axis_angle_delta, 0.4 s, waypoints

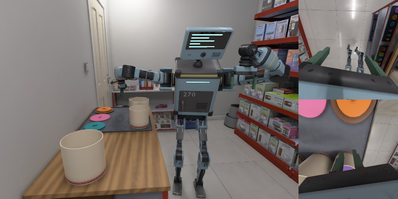R -14 -656 153, -2 0 -100, -87 -50 2, 27. L 414 219 333, 0 0 -100, 0 -100 0, 110. Base. Camera 1422 -191 516, -96 -14 -26, -14 99 -1

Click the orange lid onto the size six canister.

right position: 2.4 -14.0 -4.2; rotation: -0.04 0.00 -1.00 26.6
left position: 0.0 0.0 0.0
base: 0.0 0.0 0.0
